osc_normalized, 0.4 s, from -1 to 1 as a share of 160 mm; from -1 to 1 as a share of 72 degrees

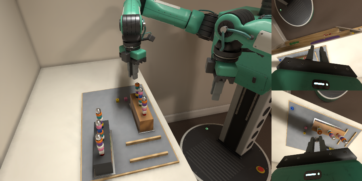R 560 -217 191, 1 0 -100, -18 98 0, 17. L 454 104 240, 1 -1 -100, 71 71 0, 20. Camera 906 372 587, -42 -70 -57, -84 54 -3

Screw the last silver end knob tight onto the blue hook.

[-0.061, 0.051, 0.029, -0.001, -0.001, 0.134, 0.80, 0.000, 0.000, 0.000, 0.000, 0.000, 0.000, 0.63]
